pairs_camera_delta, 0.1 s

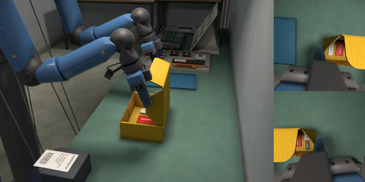R 34 38 915, 35 86 38, -5 42 -91, 0. L 91 -105 1182, 35 85 39, -30 50 -81, 0. Base. Camera 657, -2 -88 -47

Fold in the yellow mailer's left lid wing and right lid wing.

R: position x=-5 y=-11 z=+20 rotation rx=+0.2 ry=-0.1 rz=-0.1 | L: position x=-13 y=+10 z=-17 rotation rx=-0.2 ry=+0.1 rz=+0.2 grip=+1 | base forward=+0 left=+0 turn_left=+0.0
